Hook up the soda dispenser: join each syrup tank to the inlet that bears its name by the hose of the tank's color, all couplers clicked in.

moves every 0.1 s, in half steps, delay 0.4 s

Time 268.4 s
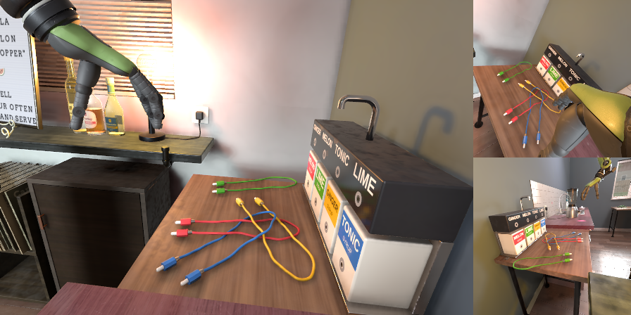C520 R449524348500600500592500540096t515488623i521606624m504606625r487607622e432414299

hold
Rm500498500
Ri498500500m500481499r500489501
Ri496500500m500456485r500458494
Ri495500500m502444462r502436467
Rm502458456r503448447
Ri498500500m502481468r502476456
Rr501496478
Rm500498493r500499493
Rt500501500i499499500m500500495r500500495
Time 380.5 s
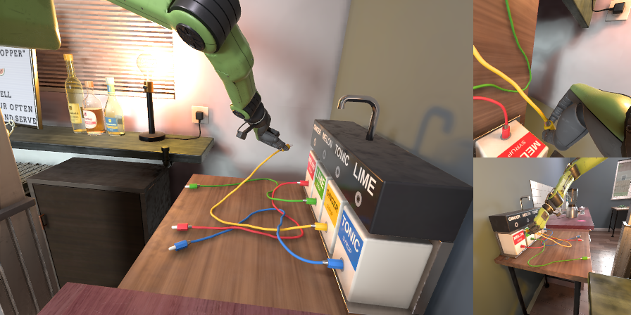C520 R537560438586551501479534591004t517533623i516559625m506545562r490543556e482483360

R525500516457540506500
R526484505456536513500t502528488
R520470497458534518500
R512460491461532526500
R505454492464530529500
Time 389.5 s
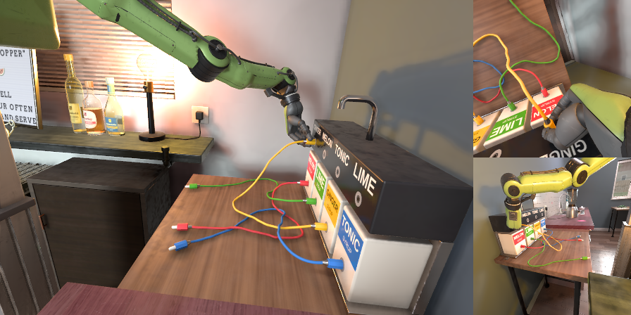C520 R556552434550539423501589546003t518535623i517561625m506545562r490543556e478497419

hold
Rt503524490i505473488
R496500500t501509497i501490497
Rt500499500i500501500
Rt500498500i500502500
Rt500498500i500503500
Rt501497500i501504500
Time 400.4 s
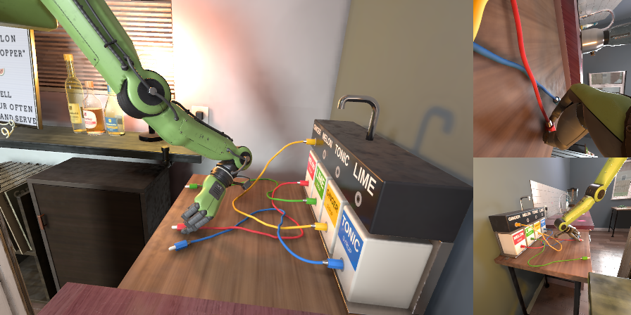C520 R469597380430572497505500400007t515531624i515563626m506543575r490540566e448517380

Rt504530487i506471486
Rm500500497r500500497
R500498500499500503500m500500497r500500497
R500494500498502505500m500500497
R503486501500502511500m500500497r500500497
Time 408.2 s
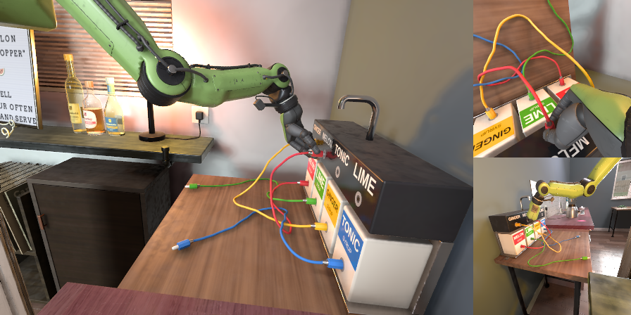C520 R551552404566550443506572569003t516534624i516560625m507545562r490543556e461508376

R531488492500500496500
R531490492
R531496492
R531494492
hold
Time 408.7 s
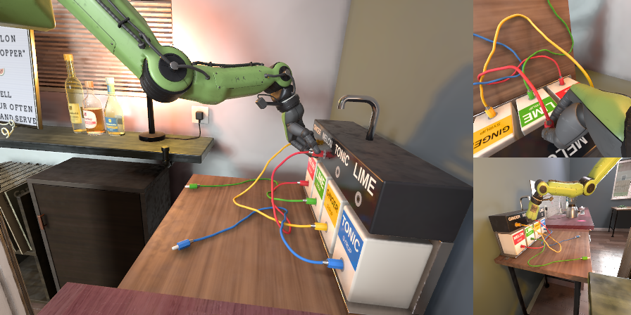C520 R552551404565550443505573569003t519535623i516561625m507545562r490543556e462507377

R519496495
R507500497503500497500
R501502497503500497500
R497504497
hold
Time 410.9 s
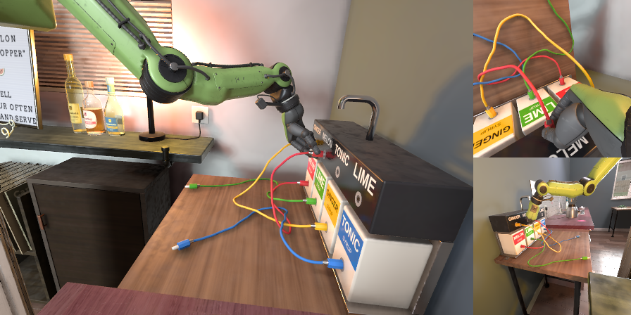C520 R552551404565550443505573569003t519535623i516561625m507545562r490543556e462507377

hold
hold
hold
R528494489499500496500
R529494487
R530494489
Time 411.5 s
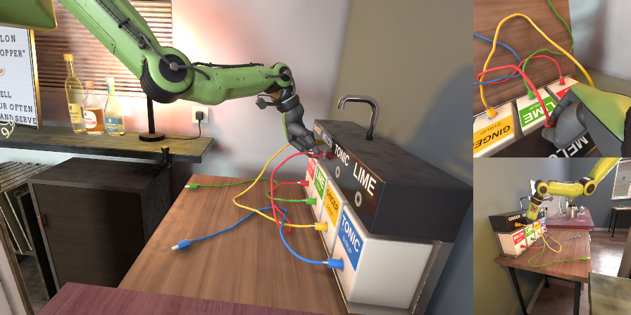C520 R552551404565550443505572569003t519536623i516561625m507545562r490543556e462507377

R523494493501500497500
R524492491
R524490489
R524492489500500496500
R524496489
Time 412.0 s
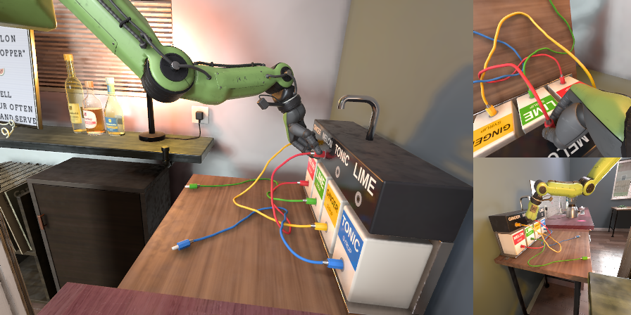C520 R553551403565549443505573568003t519536623i516561625m507545562r490543556e463507377

R524494489
hold
hold
R513496495
R504500499503500497500
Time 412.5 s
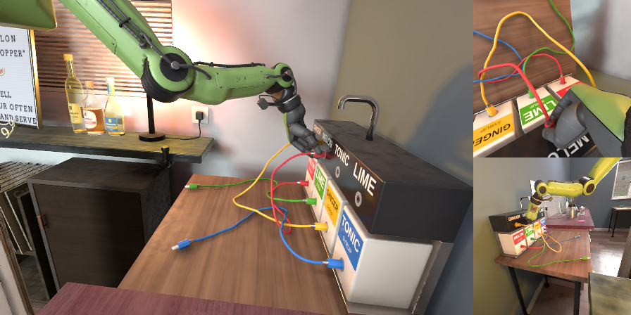C520 R553551403566549443505573568003t519536623i516562625m507545562r490543556e463507377

R497502499
R494502500
R494502500
hold
hold
Rt503526489i505473488
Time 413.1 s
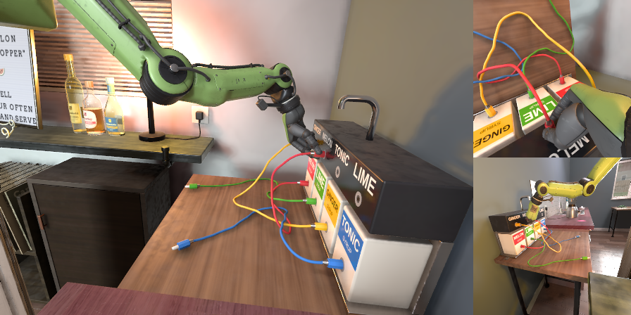C520 R552552403566549444505572569003t517535623i516561625m507545562r490543556e461508376

Rt501509497i502490497
Rt500499500i500501500
Rt500498500i499502500
Rt500498500i499503500
Rt501497500i500504500
Rt500491500i500507500m500499505r500498504
Rt499492500i500505500m500499504r500499505
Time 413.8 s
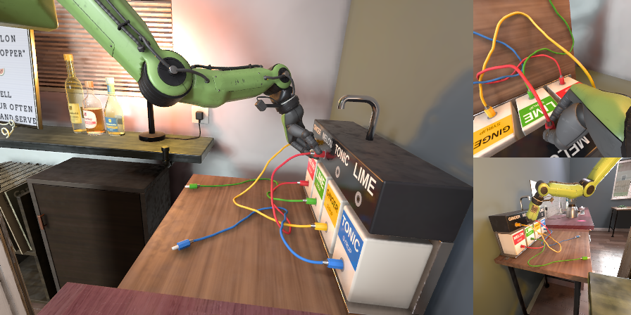C520 R552552404566549444505572569006t516532624i516562625m507545562r490543556e461509375

Rm500498508r500499505
Ri500501500m499499507r500499506
R499496503502502499500t500500501m499500506r500499505
R488482513504504500500m500500502r500499504
R476466522507510502500m500501502
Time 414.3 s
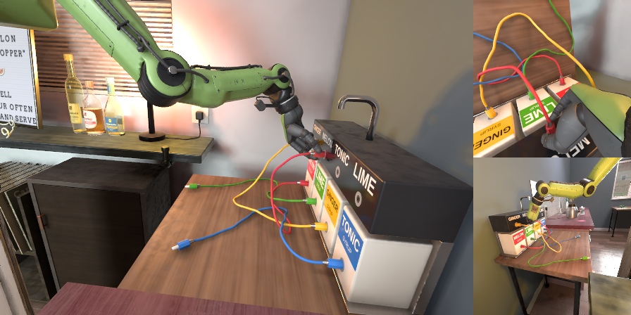C520 R551552404566549444505572569018t516524624i515569625m507544566r490542560e461509375

R469458510513524501500
R469460491518540502500
R468466474522550500500
R466472468521554498500
R465478464521554498500
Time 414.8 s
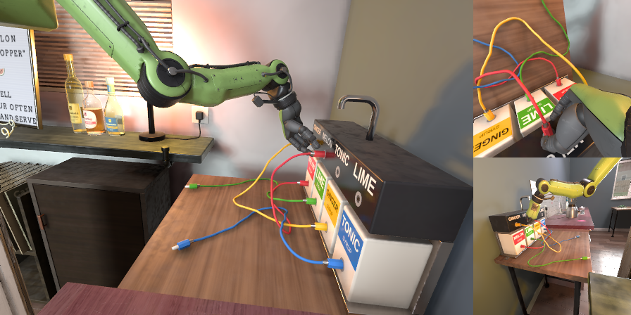C520 R549549406564551443507570571018t515523625i515570625m506543573r490540565e460509376

R462482463520556497500
R455488461518556495500
R449496457516556496500
R441510452514556497500
R436520450511554496500
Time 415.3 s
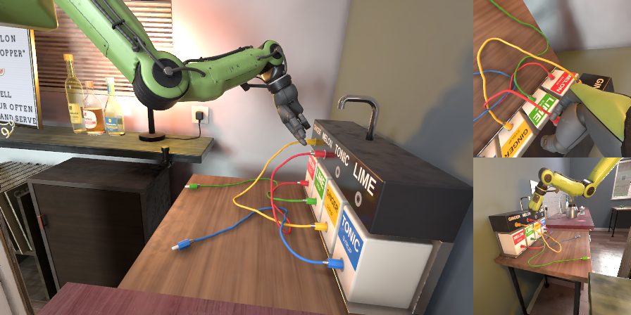C520 R539541400538562432538557573019t515524625i515570625m506543574r490540566e460510370

R432528451507546497500
R435532454504536499500
R445532461500528500500
R458526469498518501500
R476516483498510501500
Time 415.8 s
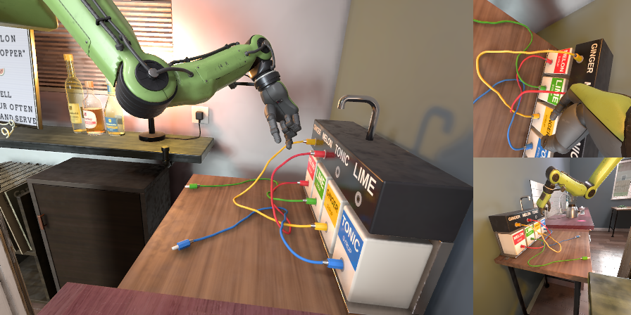C520 R524542389506571430572545552018t515524625i515570625m506544574r490540566e456512359

hold
hold
hold
hold
B500500501
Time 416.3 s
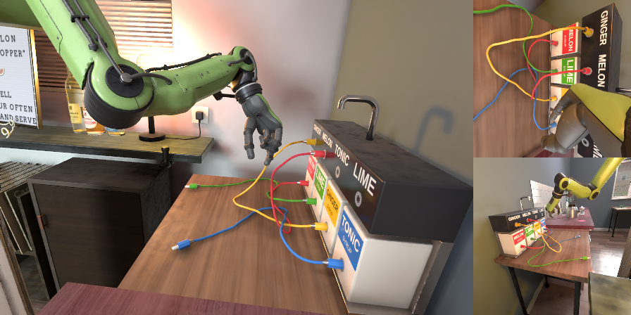C520 R511549380491572431582544536018t515524625i515570625m506544574r490540566e449514350

B500500510
R500500500500500500500 B500500527
R499500503 B500500547
R500500504 B500500559
B500500562
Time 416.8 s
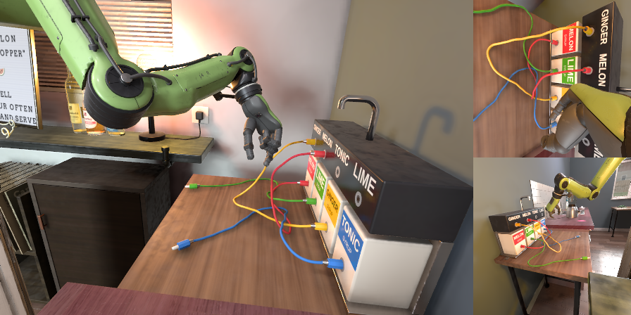C520 R511549380491572431582544536018t515524625i515570625m506544574r490540566e449514350

R499498503 B500500557
B500500544
R499500498 B500500526
hold
R500502496
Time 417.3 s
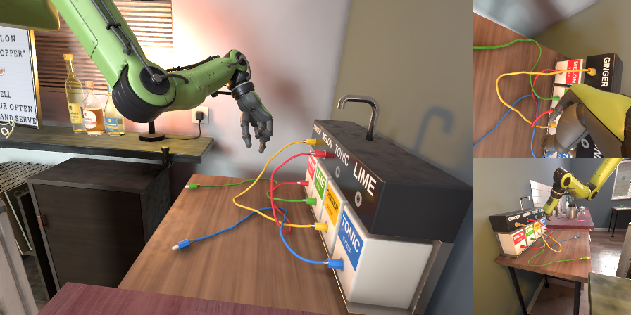C520 R510549407503572431575544550018t515524625i515570625m506544574r490540566e454514364

hold
R500500500
hold
hold
R494510485501510497500t500503500i500498500
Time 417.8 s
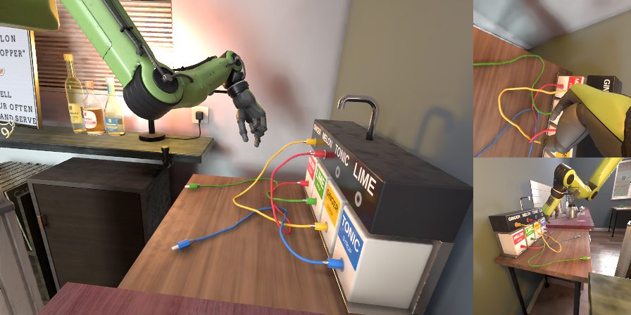C520 R509549416508572431571544555018t515524625i515570625m506544574r490540566e456514372

R488522468503522497500t500510498i501491498m500500499r500500499
R477528451504536494500t500504499i500497499m500500501r500500501
R468530444504544494500t501510497i501491498m500500498r500500499
R459532438502550493500t500496501i499503501m500500501r500500501
R456536435501552491500
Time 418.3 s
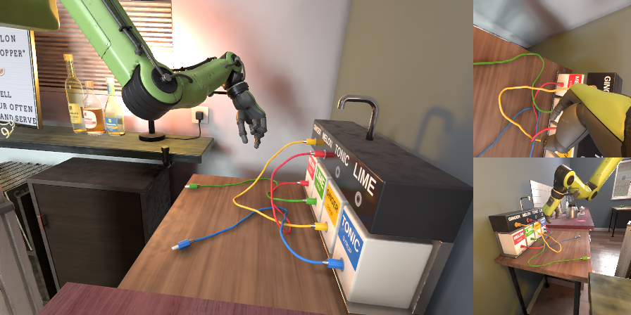C520 R508550414505572431574543551017t515525625i515569625m506543574r490540566e456514371

R459548432502554489500
R464562428504552483500
R471576425508548482500
R477584423507546480500
R473582423507548480500
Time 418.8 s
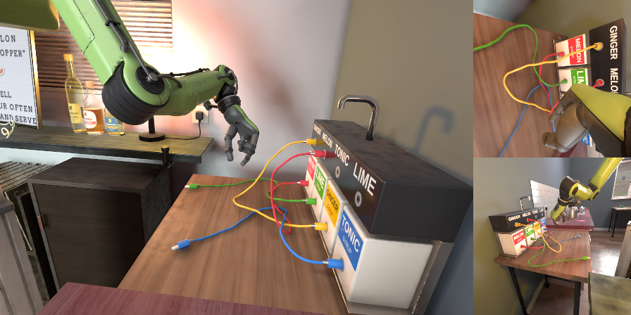C520 R498559399483575436591537518013t515528624i515567625m506543574r490540566e452514361

R463570426507550480500
R453548434505550479500
R446530443499550481500
R445514452495550482500
R449506462492548484500
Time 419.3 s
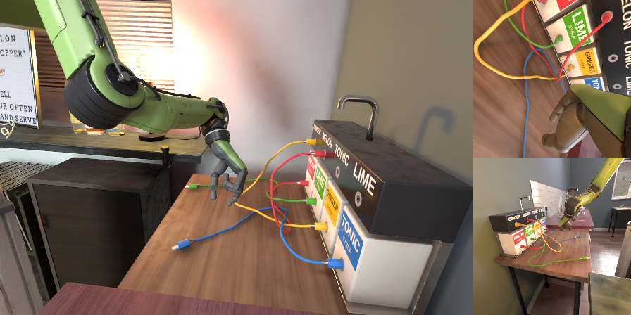C520 R490579380470582451595521478014t515526624i515567625m506543574r490540566e445514349

R456504470489544487500
R466508479486536492500
R476514488487528499500
R485518495489520504500
R493512498493510503500
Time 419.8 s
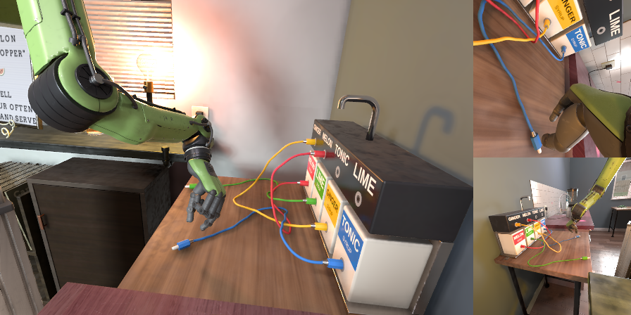C520 R476585368465586463579506439014t515526624i515567625m506543574r490540566e437514342

R498504501498504501500
hold
hold
hold
hold
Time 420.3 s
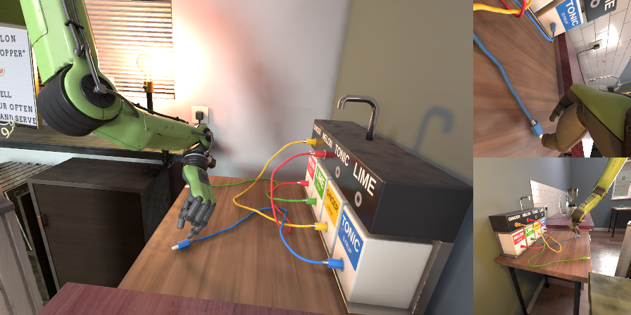C520 R472588365458583463566499425014t515526624i515567625m506543574r490540566e435517347

R502498499
hold
hold
R499500498
hold
R500502500
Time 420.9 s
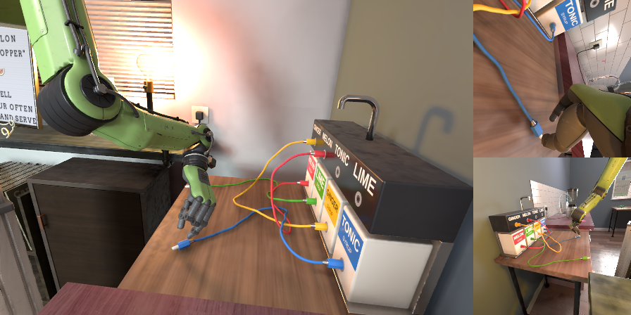C520 R472588365459583463566499425014t515526624i515567625m506543574r490540566e435517347

R502514499497506503500
R504528499494510507500
R504536499493512509500
R502534499494510507500
R500526500498506505500
R498520501501504502500
hold
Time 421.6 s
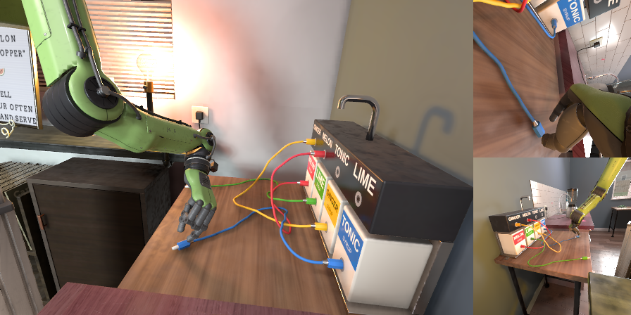C520 R472591365455581463563499422014t515526624i515567625m506543574r490540566e436518350

hold
R499500498
hold
Rt500505500i500497500
Rt500506500i500496500
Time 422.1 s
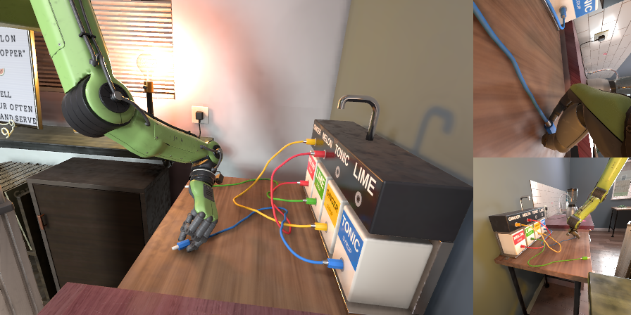C520 R472597365450579464558500419014t515527624i515567625m506543574r490540566e437520357

hold
Rt501505500i500496500
Rt501505500i500496500
Rt501505500i501496500
Rt501506498i501495498
Rt503517494i503484494m500500497r500500497
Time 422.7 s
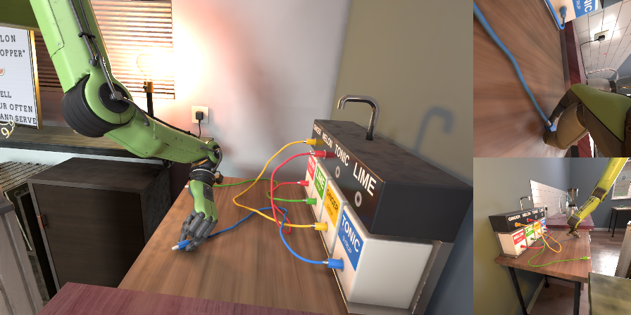C520 R472597365450579464559500419007t514531624i515564625m506543574r490540566e437520357

Rt503526489i504474489
Rt502518493i502482494m500500497r500500497
R501500502t501514495i500486495m500500497r500500497
R503496503502498499500t504516494i498483493m500500497
R504482500501496497500t505512496i501487496m500500497r500500497
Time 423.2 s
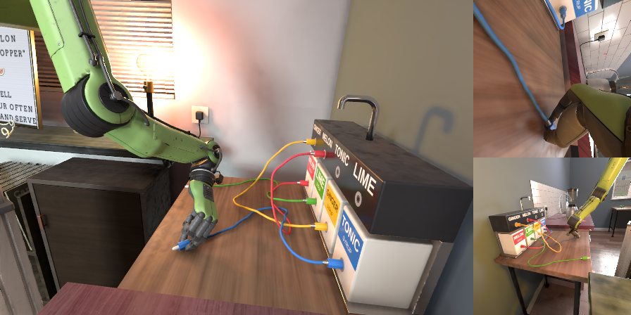C520 R472597365450579464558500419004t515534624i516562625m506544573r490540565e437520357

R503466501504490494500m500500497r500501497
R498456501505488492500t503513496i502488496m500500497
R494456500507486491500m500500497r500501497
R494464500508486493500
R496478501505492496500t501513496m500500497r500501498
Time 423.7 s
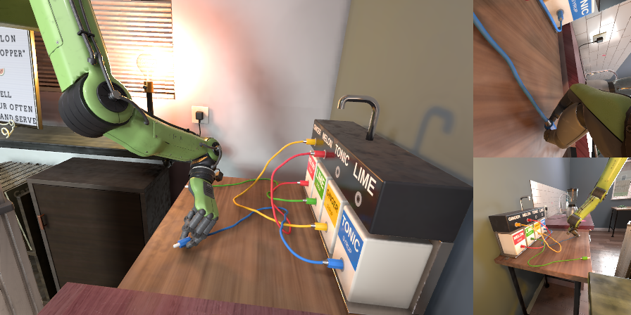C520 R473593365453580463561499421004t516534624i515562625m506544568r490540560e437519353

hold
hold
Rm500501499r500501499
R502500499501498502500
R512498493500488506500
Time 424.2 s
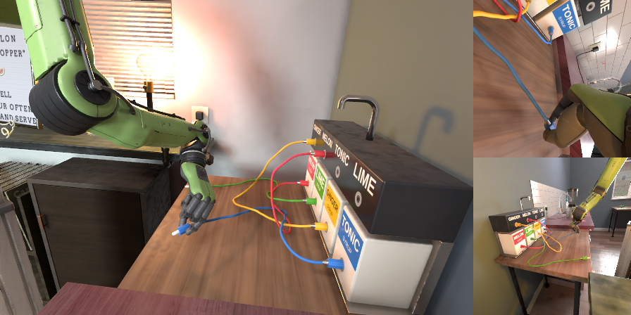C520 R472586365461584463568499427004t516534624i515562625m507544564r490542556e435516345

R525496486498478511500
R535488486495468519500
R542480492493460526500
R546468497491456531500
R547462499488454535500t500514495i502486495
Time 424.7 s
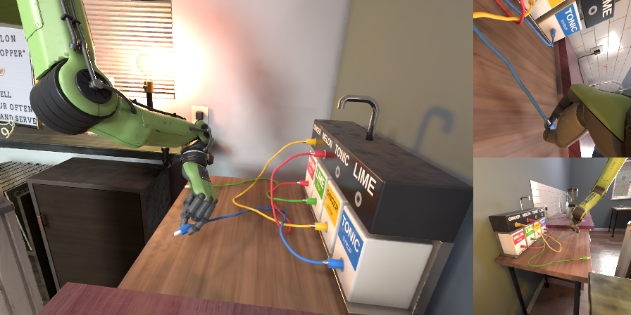C520 R474586363461582459573501432004t516534624i515562625m507545563r490543556e437515344

R547454499486454535500t500513496i502487496
R545452500484454536500t500514495i502486495
R545454494485452534500t501513496i502487496
R547458488485450529500
R547464484487448527500
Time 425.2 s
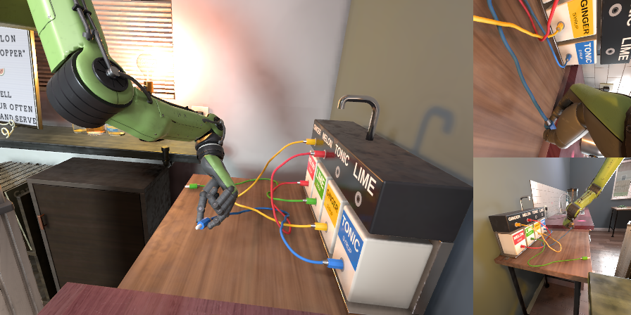C520 R484578361459568439590518459004t515534624i515562625m507545563r490543556e443512343

R547472484486448525500
R546476487486448525500t501514495i502485495
R547480493486448525500
R548480501482448526500t501512496i502487496
R547478510479452529500t501514496i503485495
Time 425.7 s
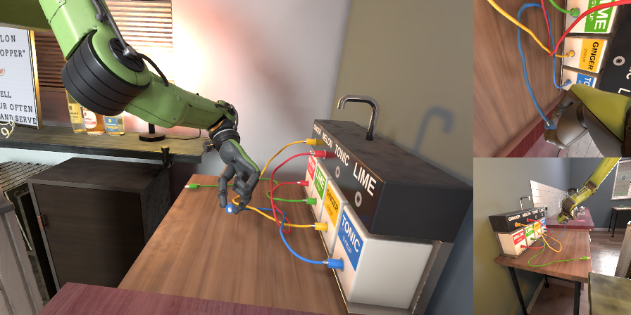C520 R497567358476549416592539497004t515534624i515562625m507545563r490543556e450506341

R547474516475456531500t500512496i502487495
R546474521472460534500t501512496
R548472525473462536500i502487496
R545472528471464537500t501514495i502486495
R542470531472466539500t501517494i503483494
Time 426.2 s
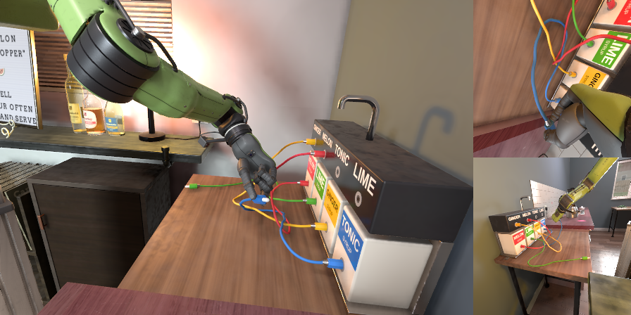C520 R511561358506533406574562526004t515534624i516562625m507545563r490543556e455501339

R541470534475466540500t501515495i503484494
R541472536475466542500t500512497i502487496
R540476536477468541500
R537486540482470541500
R536498538486472537500
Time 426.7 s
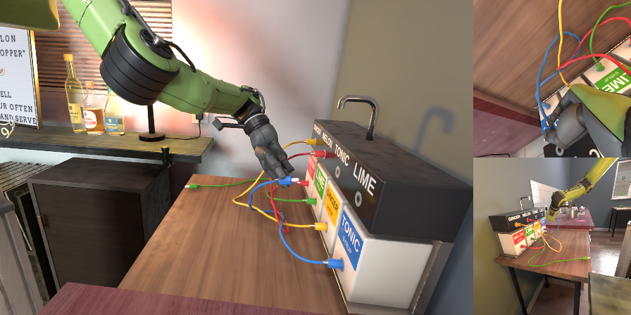C520 R524553364529516406540588527004t515535624i515562625m507545563r490543556e460503348

R544512526497480525500
R553518510502490510500
R549514500505496502500t501513495i503485495
R540506498t501516494i503482494
R521500498t502519492i504479492
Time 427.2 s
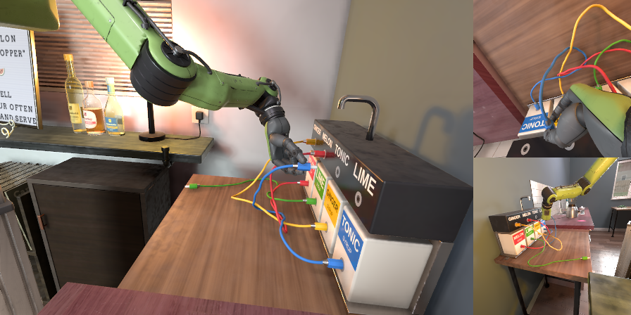C520 R535549374548515414501598517004t515535624i515562625m507545563r490543556e464505361

Rt500511496i502486495
R499500503
R501500502500500500500
hold
R500500500
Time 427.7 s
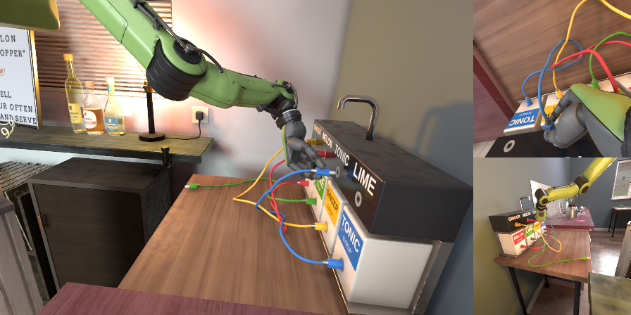C520 R544552374550518415498598520004t515535624i517562625m507545563r490543556e468503368

hold
R501500502501494497500
R503500503500490496500
R503500501501492497500
R504500500
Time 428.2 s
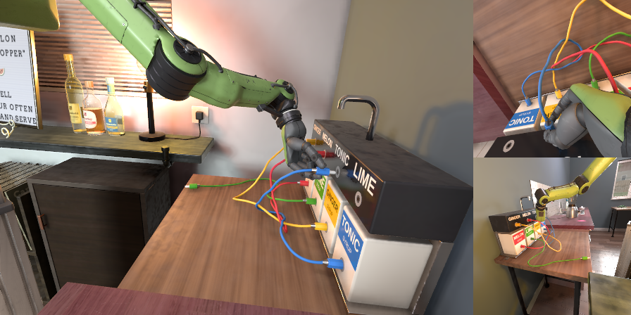C520 R544552374550518415498598520004t515534624i516562625m507545563r490543556e468503369

R506500500
R506500500
R509498501
R508498499
R506500500
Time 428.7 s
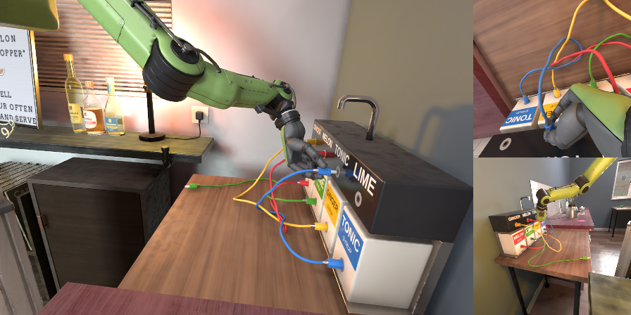C520 R545552374555518418499598521004t515534624i516562625m507545563r490543556e468503367

Rt501514496i502485495
Rt501517495i503482494
Rt501520493i503480492
Rt501522491i504477490
Rt501526489i505473488
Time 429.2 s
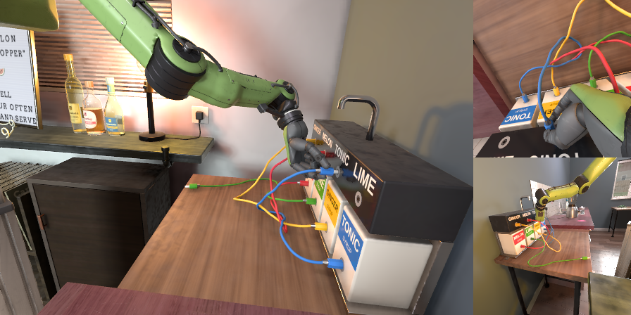C520 R547552374554518418499598521004t515534624i516562625m507545563r490543556e469503368

R508498499502500499500t503533484i507466483
R519496499i507466482
R525494499
R528494500502500499500i507465482
R523496500
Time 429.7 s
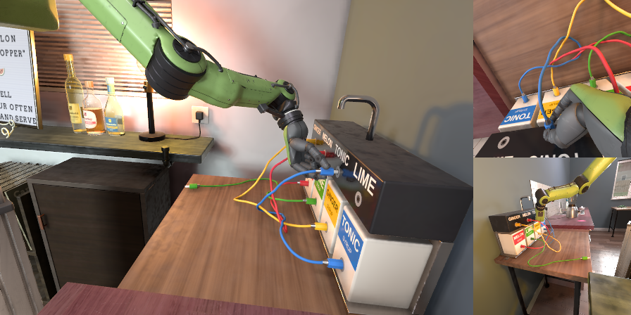C520 R547552374554518418499598521003t516535624i515562625m507545563r490543556e469503368

R522498500503498497500
R521496498t502533483i506466483
R518492497499498498500
R518494495
R519498495
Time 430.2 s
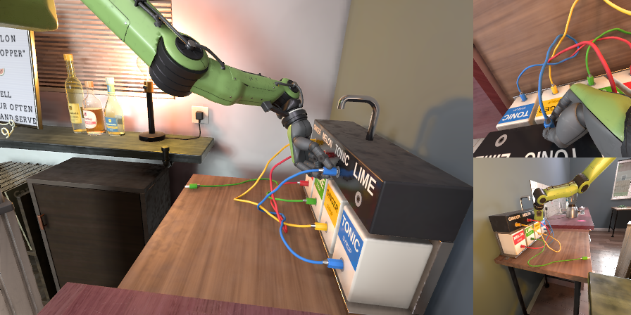C520 R549552375554519418499597522002t518536624i516562625m507545563r490543556e470502371

hold
R518496495501498497500
hold
hold
R522492491
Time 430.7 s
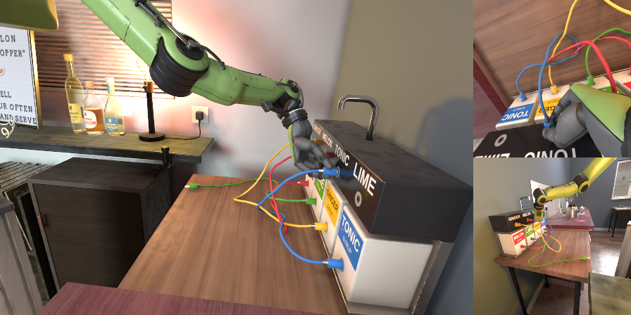C520 R549552375554519418499597522002t519537623i516563625m507545563r490543556e470502371

R528490489499498498500
R528492489
R523494493
R521492494
R521490494
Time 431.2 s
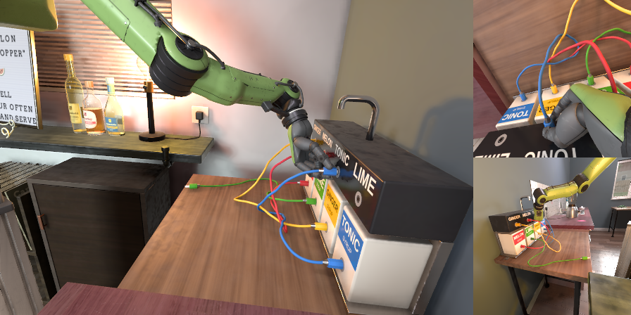C520 R549552374554519418499598522002t519537623i516563625m507545563r490543556e470502371

R521492492
R520494490
R521494492
R521492492
hold
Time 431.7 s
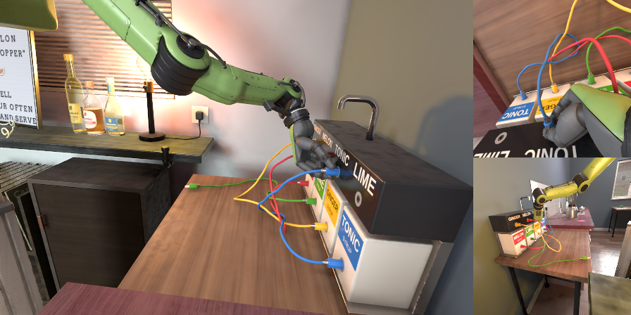C520 R550551374554519418498598522002t518537623i516563625m507545563r490543556e471501371

hold
R509498496
R499502498
R495502498
R491502499499500498500
Rt504534482
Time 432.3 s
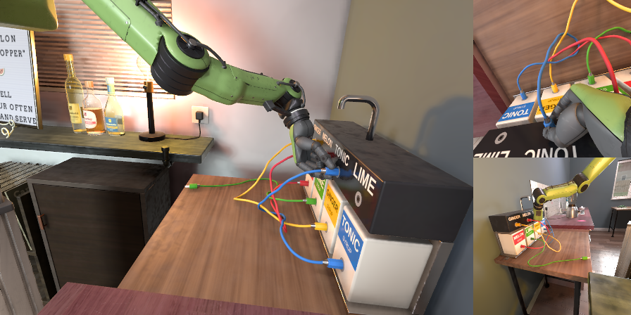C520 R550551374554519418498598522002t518537623i516563625m507545563r490543556e470502371

R493500498
hold
hold
Rt502518493i503482493
Rt501500500i500499500
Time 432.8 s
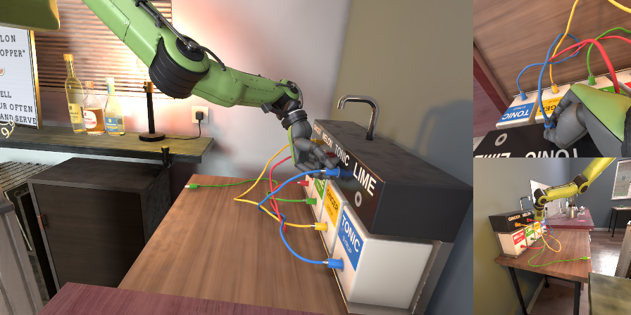C520 R549552374555518419499598522003t515536623i515562625m507545563r490543556e469502369

Rt500499500i500501500
Rt500498500i500503500
Rt500497500i500503500
Rt500490500i500508500m500500502r500499502
Ri500506500m500499507r500498506
Ri500503500m500499509r500498508
Rm500499507r500498506
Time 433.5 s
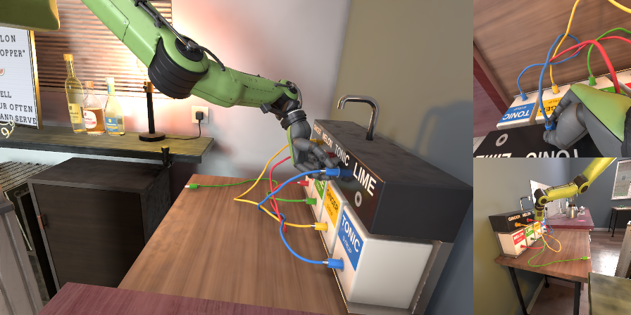C520 R549552374555518418499598521007t515533624i515565625m507545563r490543556e469502368

R500500500m500500505r500499505
R495492510
R490476530
R484448536500502500500
R476422526496506495500m500500501
